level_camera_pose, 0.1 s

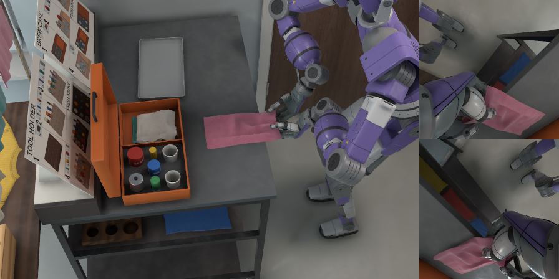R 200 1700 1341, -89 18 -42, 19 98 1, 14, tips 15 32 124, 21 62 125, 4 60 125, -12 59 122. L 208 1699 1268, -97 17 19, -18 -98 -3, 15, tips 15 -32 124, 21 -63 125, 4 -61 125, -13 -59 122. Base. Camera 2507, -1 81 58, 100 2 0
R550925585411518458519598501014t500500500i500500500m500500500r500500500 L552925567403517519482402497015t500500500i500500500m500500500r500500500 B500500500

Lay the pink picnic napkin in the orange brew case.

R550926586411518458519598501007t500504500i500496500m500495500r500494500 L552926567403517519482402497008t500496500i500503500m500505500r500506500
